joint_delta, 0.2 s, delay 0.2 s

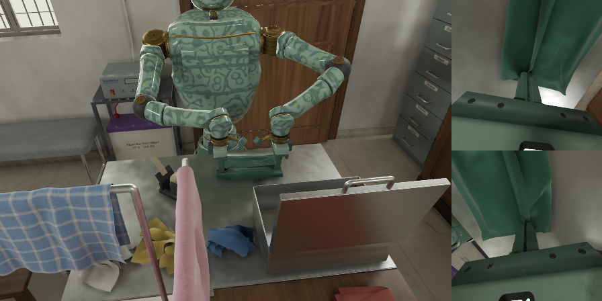R joints 73 9 -82 85 99 -110 21, 466 9 17, 0 1 -100, 100 -3 0, 2. L joints 92 45 -107 104 102 -82 -2, 467 221 17, 1 0 -100, -100 -4 -1, 2. Torso joints 291. Base. Camera 1381 25 769, -81 0 -59, 3 100 -3

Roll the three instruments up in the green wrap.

R501497493509499496520502 L501497496506501493507501 B500500500
